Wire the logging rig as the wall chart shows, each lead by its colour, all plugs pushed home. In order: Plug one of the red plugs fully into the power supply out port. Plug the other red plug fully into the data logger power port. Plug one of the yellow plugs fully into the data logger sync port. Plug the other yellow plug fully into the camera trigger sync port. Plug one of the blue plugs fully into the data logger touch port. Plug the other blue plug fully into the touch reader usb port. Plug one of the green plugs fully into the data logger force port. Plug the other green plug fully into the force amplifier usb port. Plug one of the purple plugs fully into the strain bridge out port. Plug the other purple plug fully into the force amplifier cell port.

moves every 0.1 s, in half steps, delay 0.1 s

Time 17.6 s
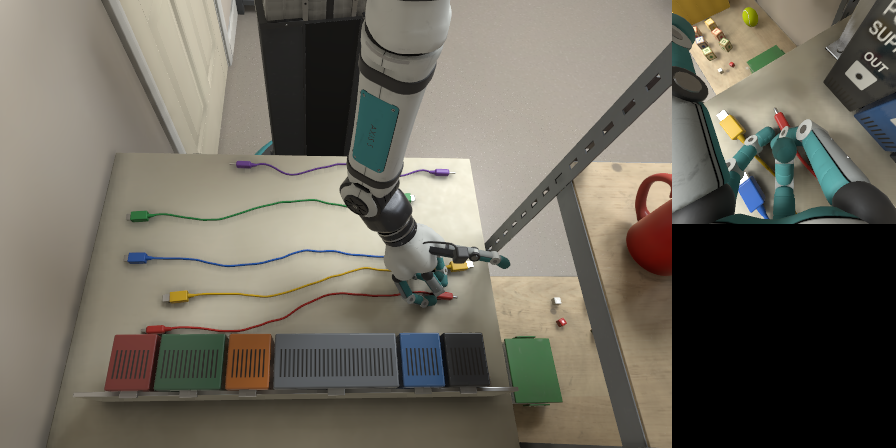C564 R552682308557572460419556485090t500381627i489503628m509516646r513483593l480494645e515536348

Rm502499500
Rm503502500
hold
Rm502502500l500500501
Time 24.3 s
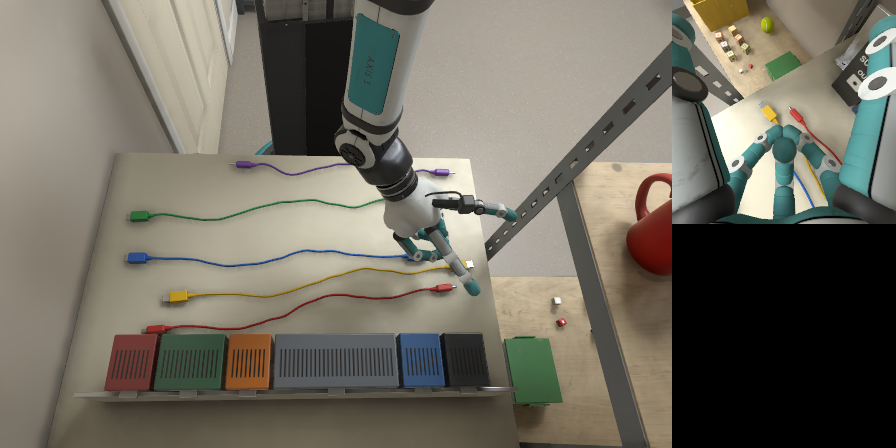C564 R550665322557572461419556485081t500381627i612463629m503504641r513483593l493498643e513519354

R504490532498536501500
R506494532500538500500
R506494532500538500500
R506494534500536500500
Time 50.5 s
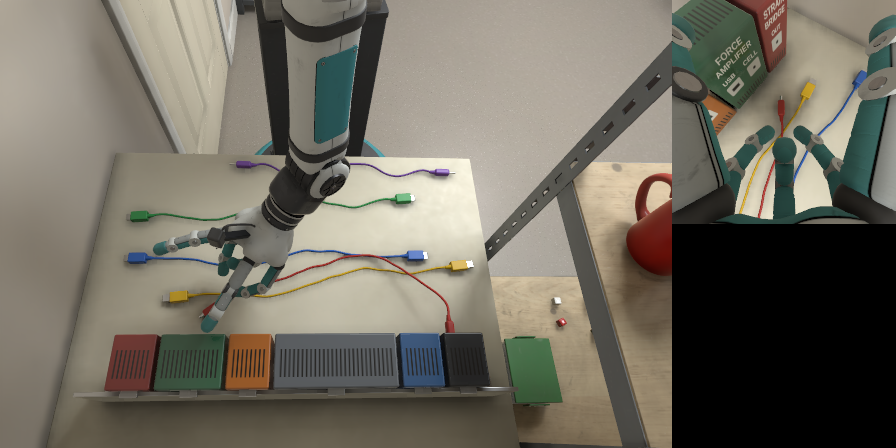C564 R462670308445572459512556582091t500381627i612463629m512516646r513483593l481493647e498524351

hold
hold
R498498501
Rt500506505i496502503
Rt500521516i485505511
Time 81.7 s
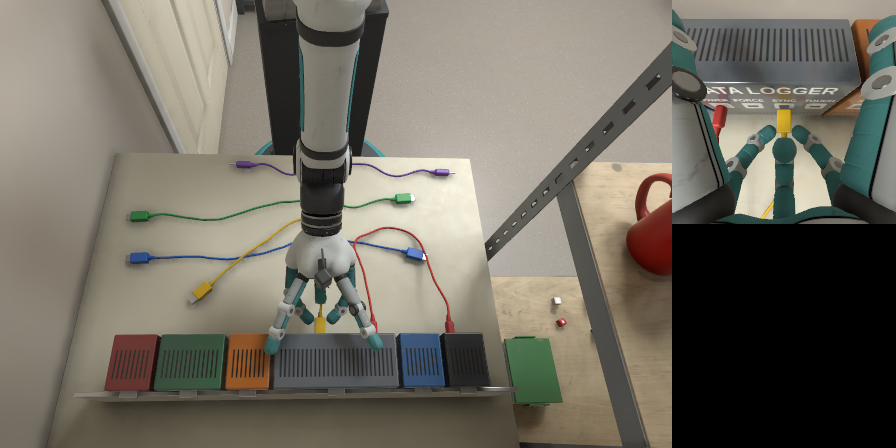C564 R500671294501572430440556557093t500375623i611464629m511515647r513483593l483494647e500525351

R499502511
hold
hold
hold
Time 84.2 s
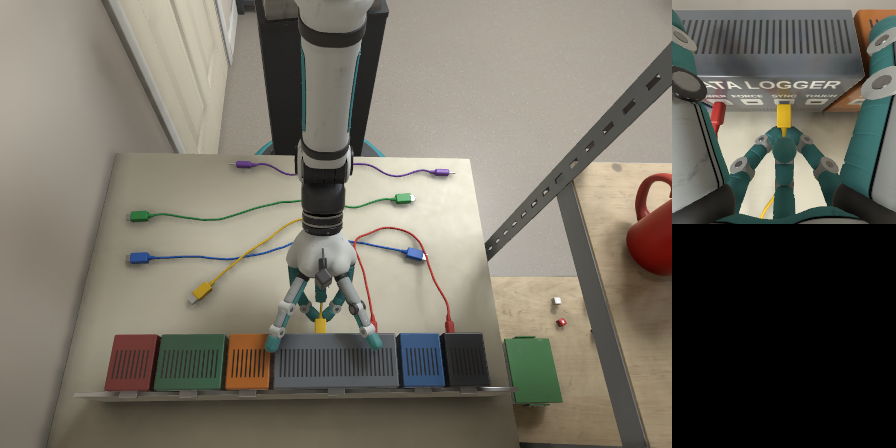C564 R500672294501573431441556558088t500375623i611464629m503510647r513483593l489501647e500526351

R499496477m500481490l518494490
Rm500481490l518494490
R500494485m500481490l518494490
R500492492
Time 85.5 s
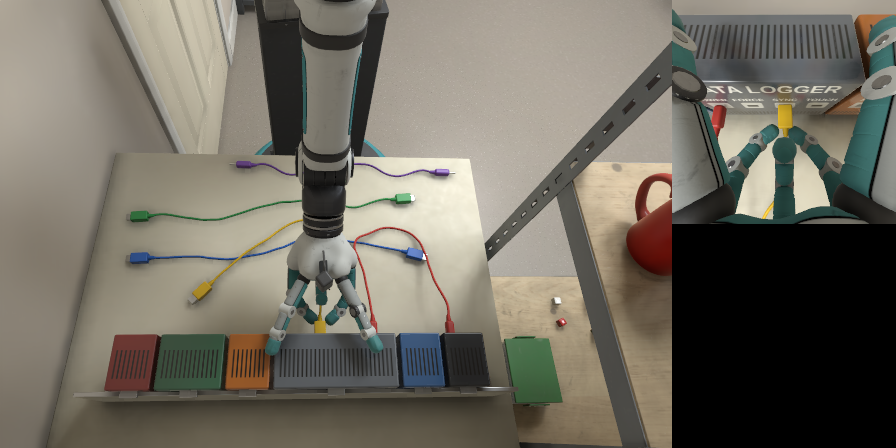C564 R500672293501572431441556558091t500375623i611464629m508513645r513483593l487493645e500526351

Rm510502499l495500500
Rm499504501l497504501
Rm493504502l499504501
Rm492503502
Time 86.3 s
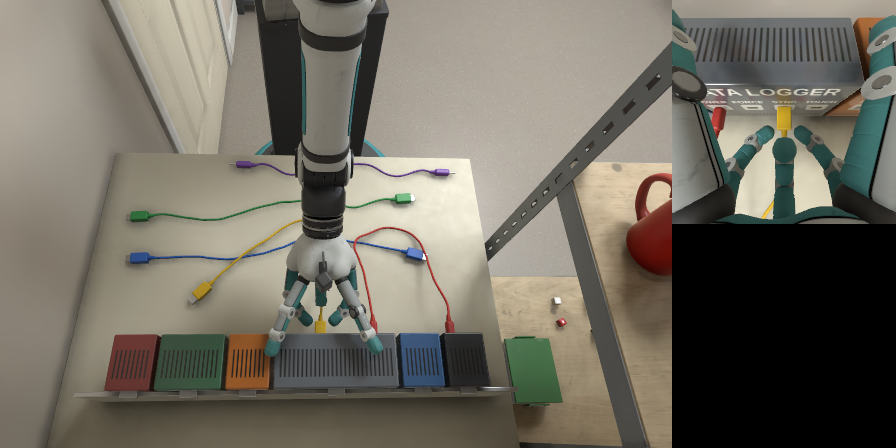C564 R500672293501572430441556557095t500375623i611464629m512517646r513483593l481493646e500526351

R497480516
R492466528500504500500
R483456539500510500500
R468460546500520500500
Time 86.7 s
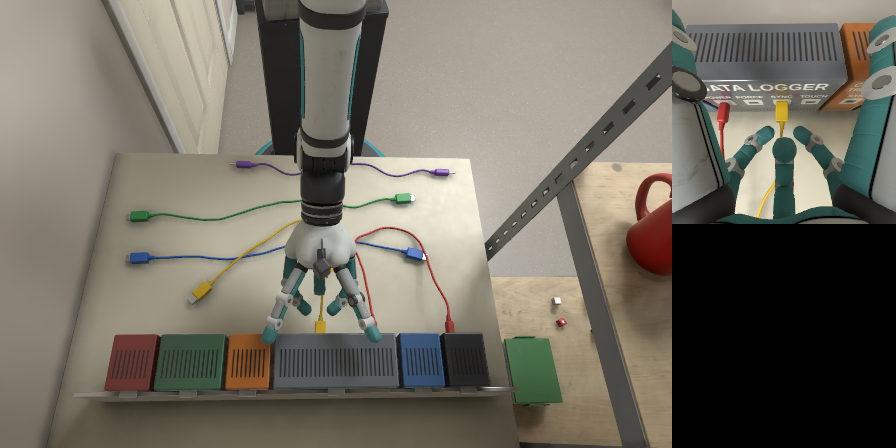C564 R499667297499572431442556559095t500375623i611464629m512517646r513483593l481493646e500522352

R454468546500528500500
R439480540500534500500
R429492535501536502500
R424502530501538502500
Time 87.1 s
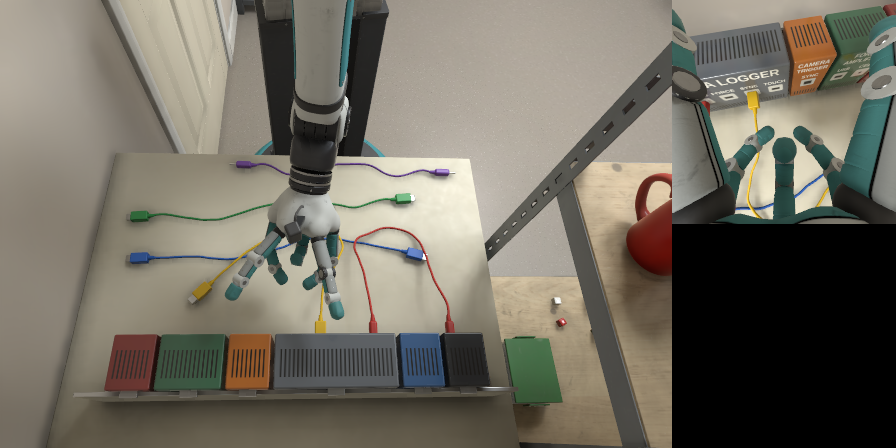C564 R488661306485572432456556570095t500375623i611464629m512517646r513483593l481493646e498514356

R420506527500538500500
R418510526500538500500
R420516525500538500500
R428524523501536502500
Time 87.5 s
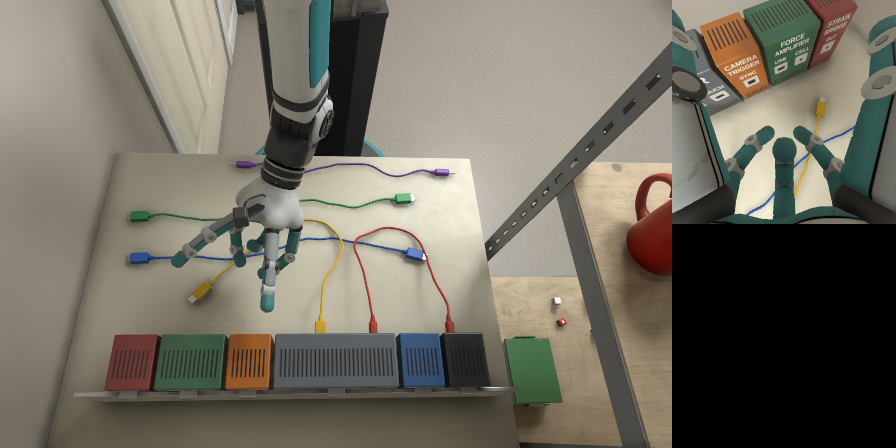C564 R470663312467572439477556579095t500375623i611464629m512517646r513483593l481493646e492515356

R437530520501532502500
R454528514501524502500
R469520510500516500500
R485510507500508500500
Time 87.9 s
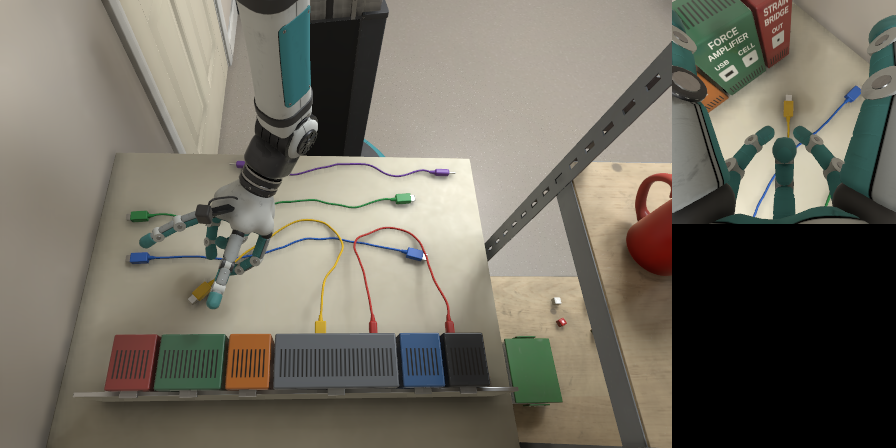C564 R457669316455572448494556583095t500375623i611464629m512517646r513483593l481493646e487521354

hold
R501498502
hold
hold
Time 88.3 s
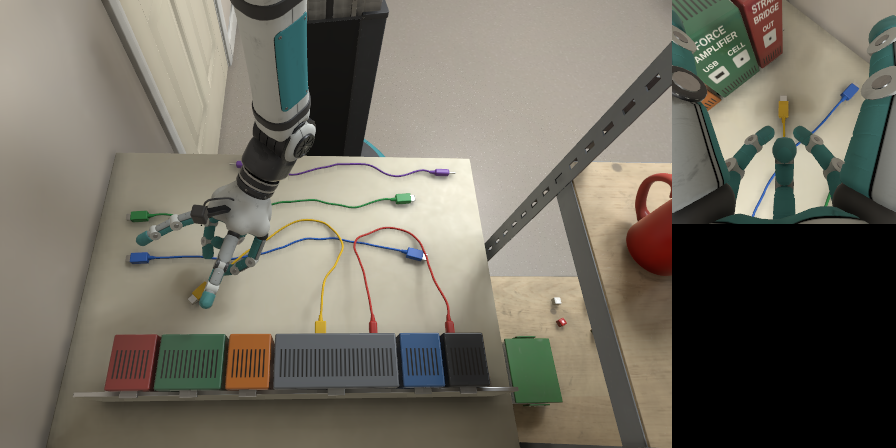C564 R456670316453572449496556583095t500375623i611464629m512517646r513483593l481493646e486523354

hold
Rt500524519i495502504
Rt500530521i487505510
Rt500529519i485505511
Rt500532513i484505510
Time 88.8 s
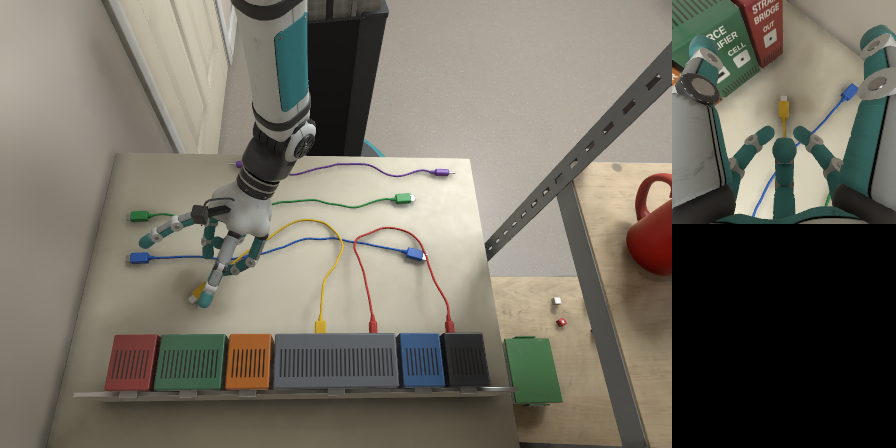C564 R456670316453572449496556583079t500399641i604466635m512517646r513483593l481493646e487523354

Rt500532509i484505509
Rt500525505i483505508
Rt500518501i483505507
Rt500514498i483506505
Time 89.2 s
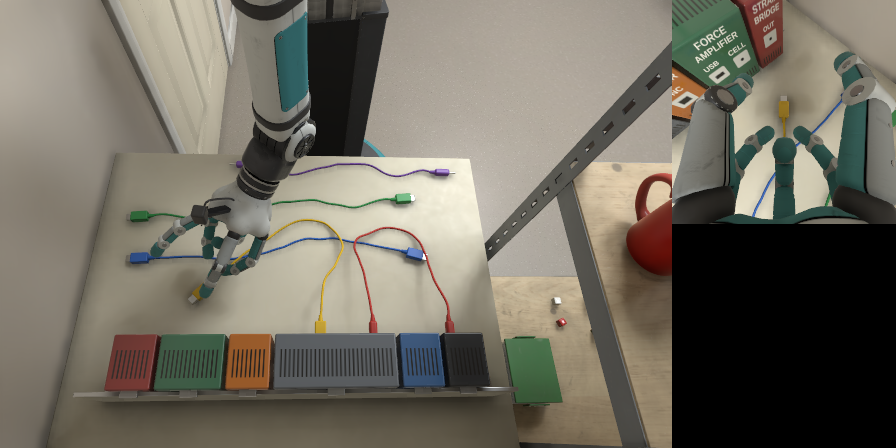C564 R456670316453572449496556583057t500432652i587472645m512517646r513483593l481493646e487523354

Rt500512497i483506504
Rt500512496i482506503
Rt500510497i484505502
Ri488504501
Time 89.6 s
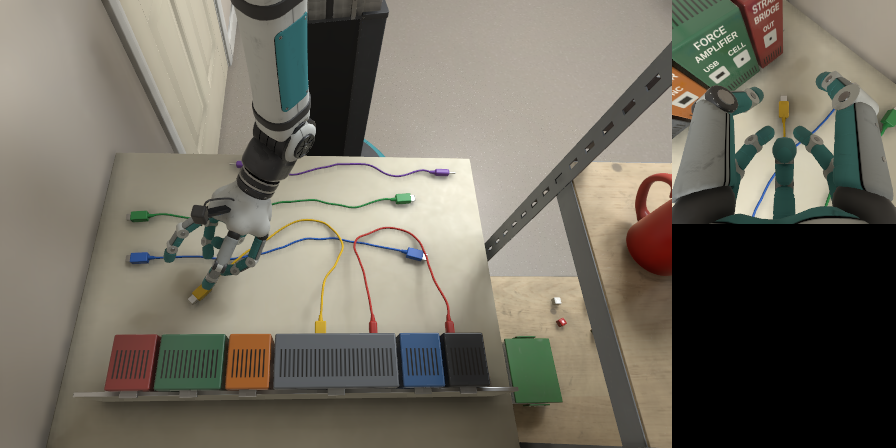C564 R456670316453572449496556583045t500450648i564479651m512517646r513483593l481493646e487523354

R498500501t500503499i491503499
R494508495i494502499
R488516489i495502499
R481528479i495502498
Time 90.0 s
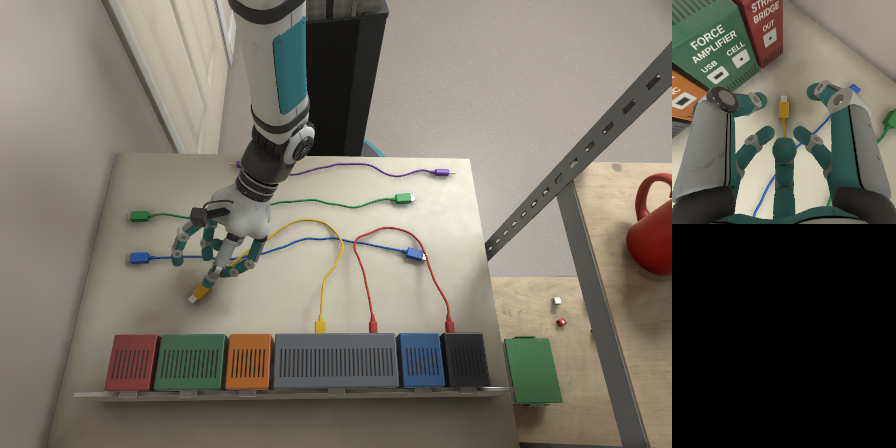C564 R456671315453572449496556583042t500455647i552483651m512517646r513483593l481493646e486524354

R475536474498500501500i495501498
R479538479i495501498
R486534488i495501498
R492524496i496502498
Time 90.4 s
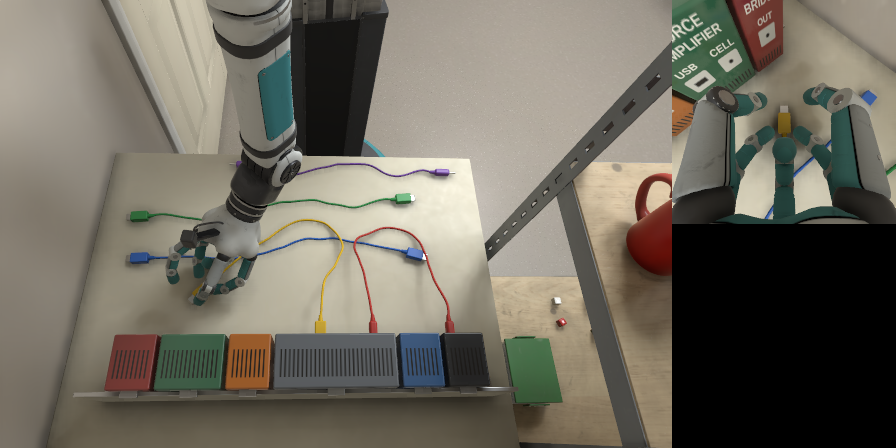C564 R451679310453572449495556583042t500455647i546485649m512517646r513483593l481493646e483532352

R497516499i497501498
hold
hold
hold
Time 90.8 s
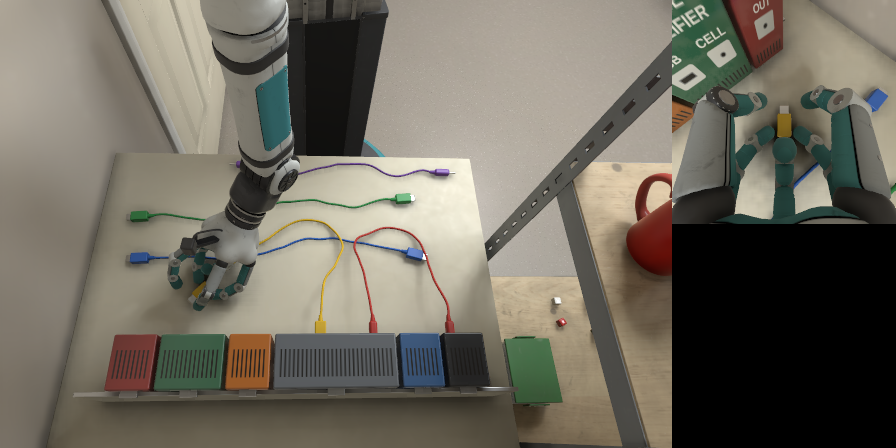C564 R450682310453572448495556582042t500455647i543486646m512517646r513483593l481493646e482536351

hold
Rm496494500l507503500
Rm494491497l510503497
Rm493490496l511504496
Rm491489493l513504493
Rm490489492l513506493
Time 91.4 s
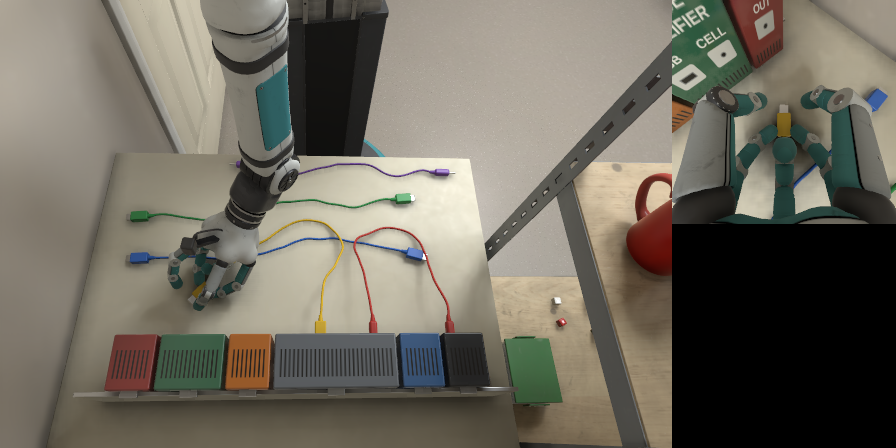C564 R451682310453572448495556582038t500455647i543486646m510512646r513483593l485494646e482536351

Rm490490493
Rm490491493
hold
Rl511507493
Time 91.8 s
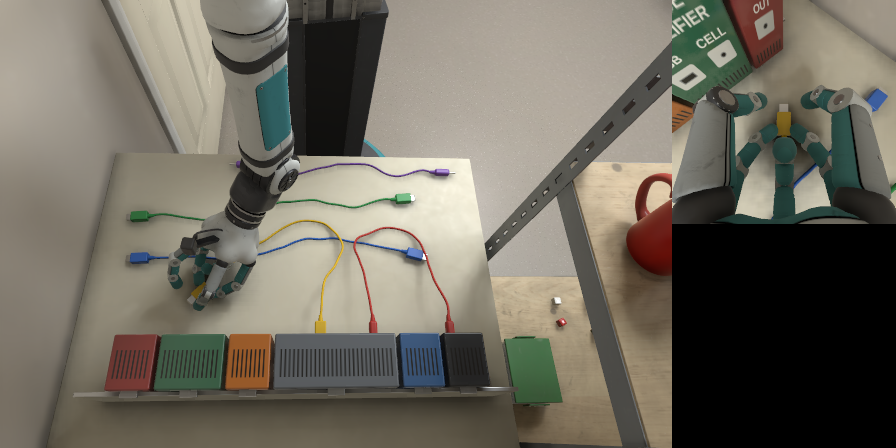C564 R451682310453572448495556582038t500455647i543486646m510510646r513483593l487494646e482536351

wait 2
R499490503
R499476503
R501458502500498500500
R503448501
R503462501500498500500
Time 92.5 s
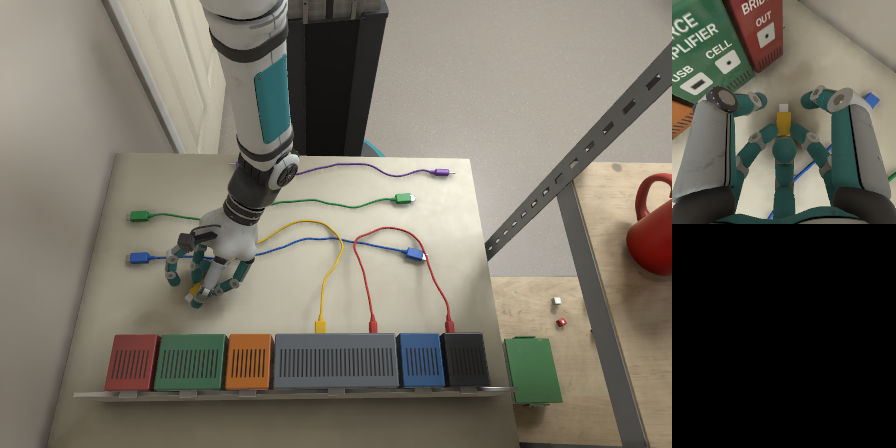C564 R450678310454572448495556582038t500455647i543486646m510510646r513483593l487494646e482531352

hold
hold
hold
Rt500488500i512496500
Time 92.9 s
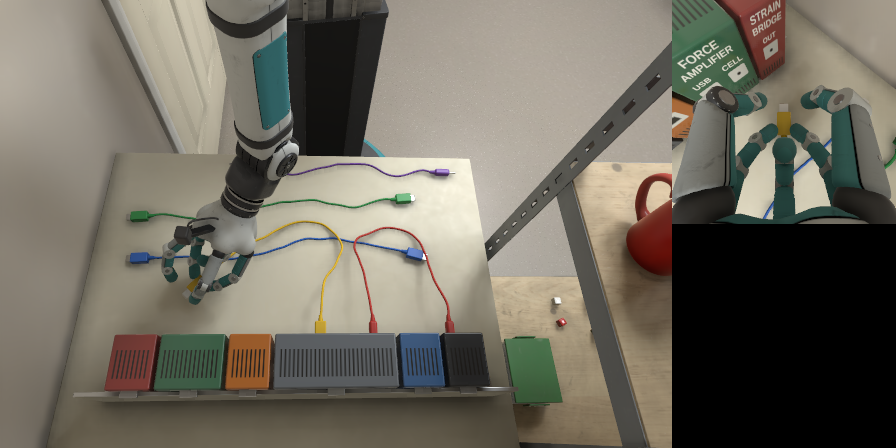C564 R451673310454572448494556583038t500455647i543486646m510510646r513483593l487494646e483527353

Rt500475500i517495501
Rt500473499i517495501
Rt500472496i517495499
Rt500473493i517494498
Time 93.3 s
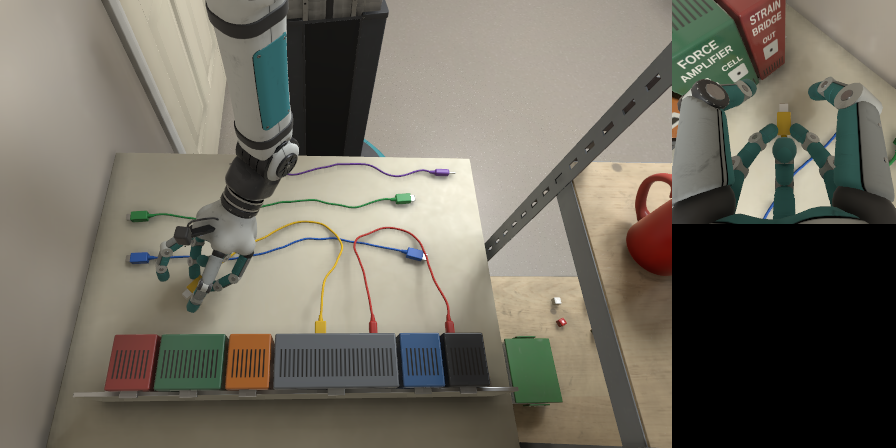C564 R451673310454572448494556583052t500433647i557482647m510510646r513483593l487494646e483527353

Rt500477493i517494497
Rt500483494i517494496
Rt500488496i517495495
Rt500491497i517495494
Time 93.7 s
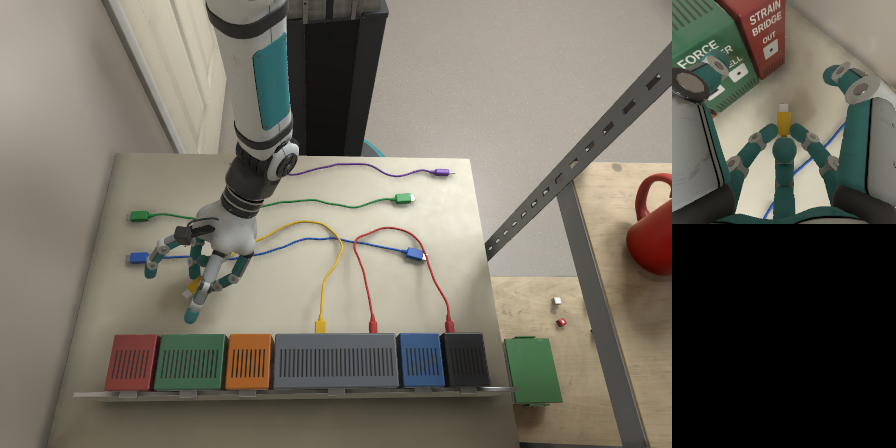C564 R451673310454572448494556583072t500404639i577475645m510510646r513483593l487494646e483527353

Rt500492497i516495493
hold
hold
R505468503500490500500
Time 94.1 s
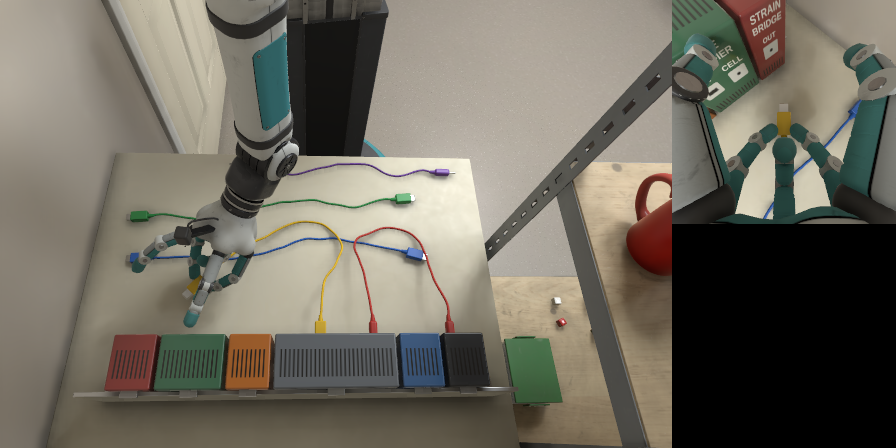C564 R451673310454572448494556583079t500393635i596469638m510510646r513483593l487494646e483527353

R514442504500478500500
R521442506500472500500
R529458506500468500500
R537476503500466500500
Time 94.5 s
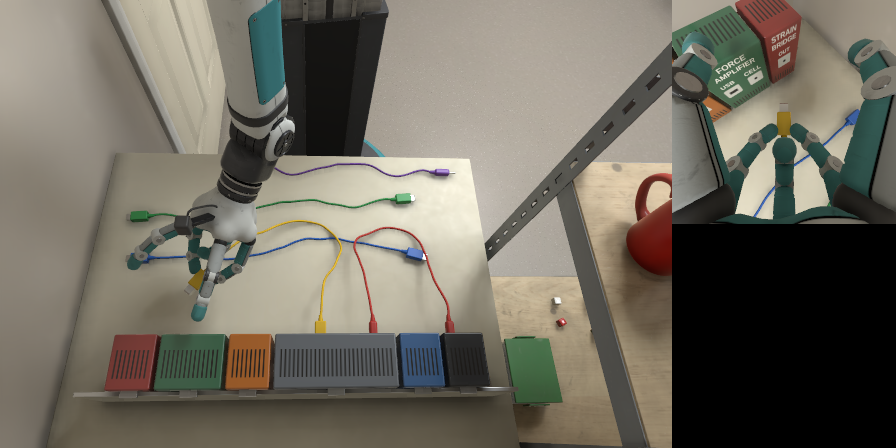C564 R453665310460572443486556581080t500392635i598469637m510510646r513483593l487494646e481518357

R543490503499466498500
R547500504499466498500
R547504502498466501500
R544510499500466500500
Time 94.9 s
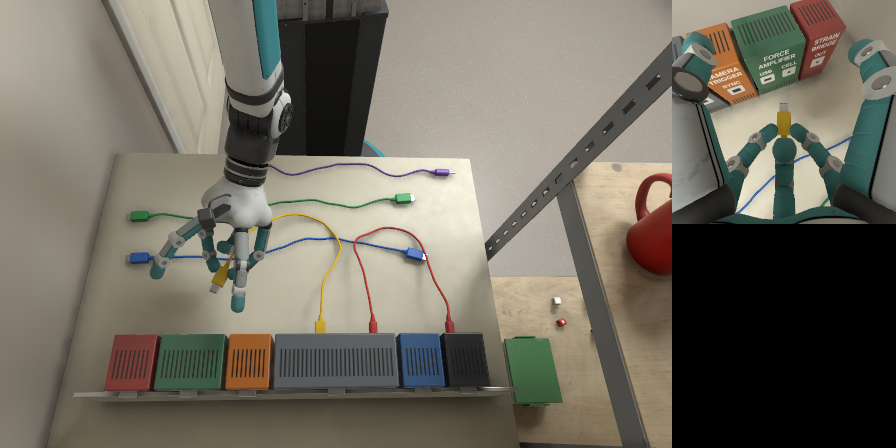C564 R463661310477572435464556574080t500392635i598469637m510510646r513483593l487494646e480515359

R539514492499466498500
R529522478499468498500
R519530469499472498500
R511528463500482500500
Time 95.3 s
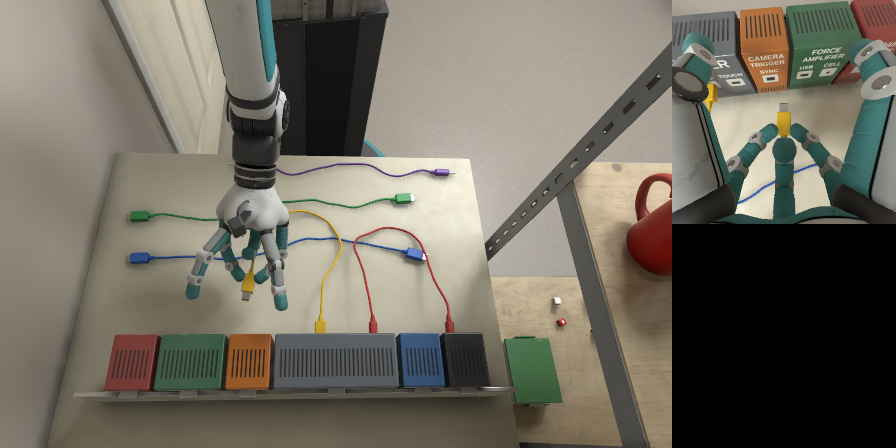C564 R472665307494572431446556563080t500392635i598469637m510510646r513483593l487494646e479518358

R508522464500490500500
R504512474
R502506485
hold
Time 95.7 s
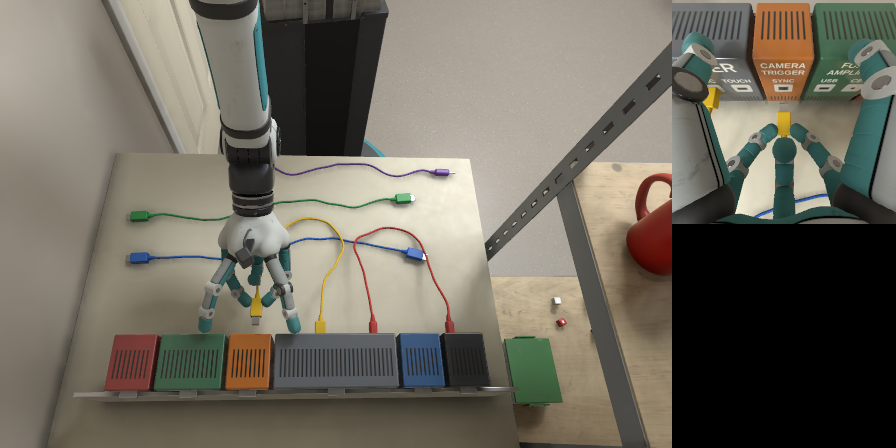C564 R474670300500572431441556558080t500392635i598469637m510510646r513483593l487494646e478524356

R500500500
hold
hold
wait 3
R500498494
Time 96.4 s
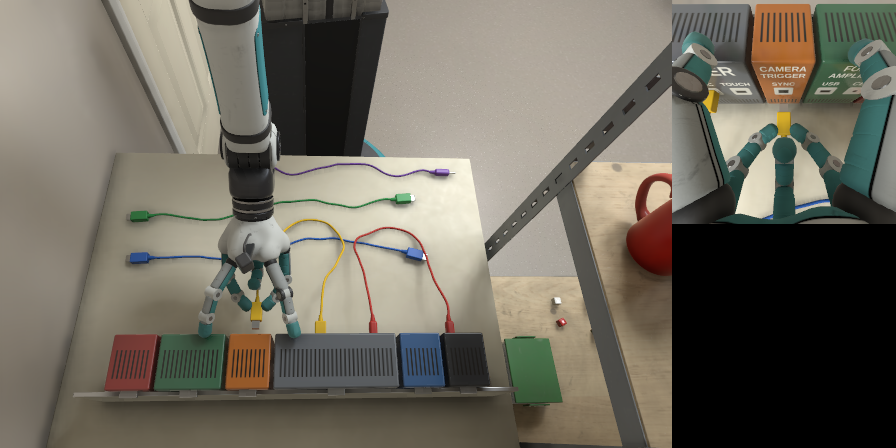C564 R474671299500572431441556558080t500392635i598469637m510510646r513483593l487494646e478525355

R500496485500502500500
R501498483
R502498485
R500498487
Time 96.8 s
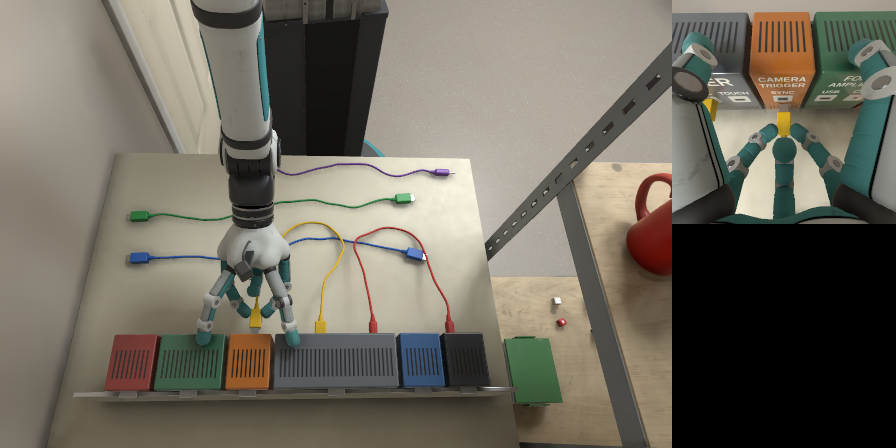C564 R474671296500572431441556559080t500392635i598469637m510510646r513483593l487494646e479525355

R500498487
R501498489
R501496489
R500496485
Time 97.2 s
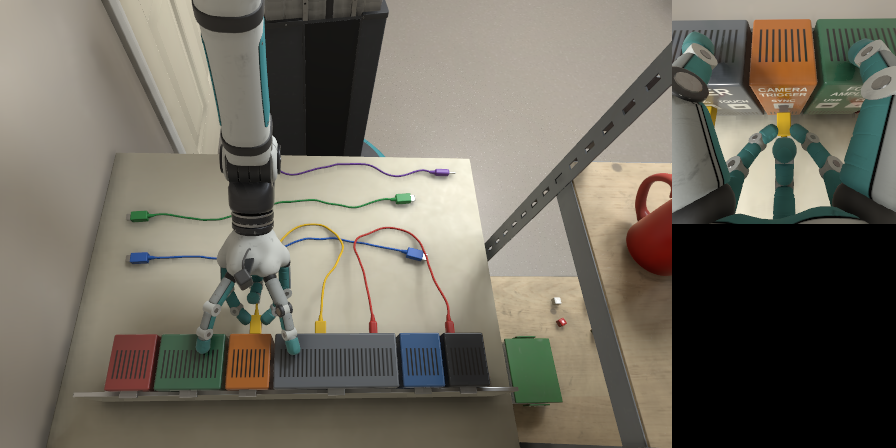C564 R474671293500572431441556559080t500392635i598469637m510511646r513483593l486494646e480525355

R500496485
hold
hold
hold
R498498501
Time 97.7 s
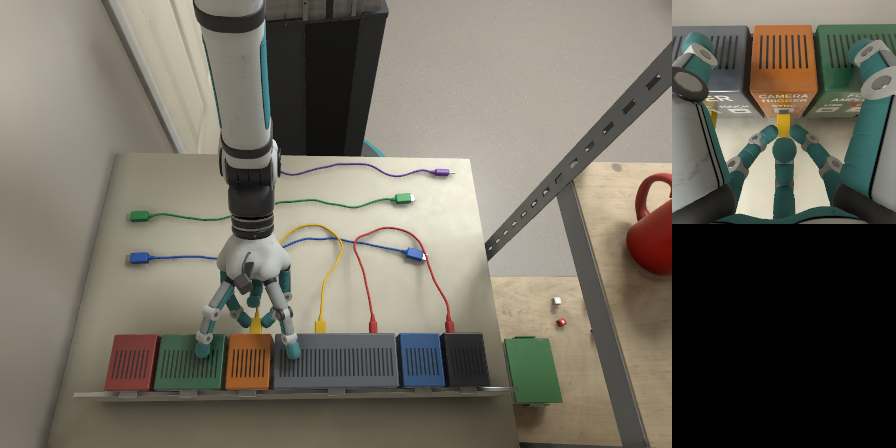C564 R475670292500572431441556559080t500392635i598469637m509512646r513483593l486495646e481525354

R497498505
hold
hold
hold
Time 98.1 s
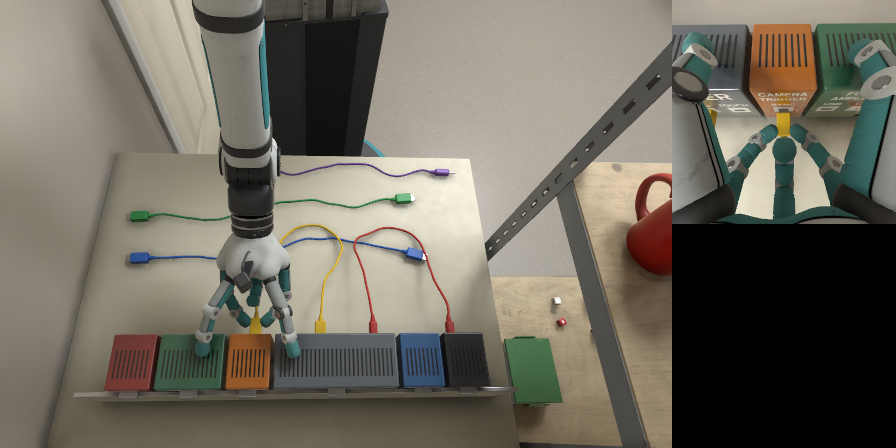C564 R474671292500572431441556558080t500392635i598469637m510511646r513483593l486494646e480525355

Rt500492495i505498498m504506500l497499500
Rl495498500
Rt500492495i505498498m504506500l494498500
Rt500493495i505498497
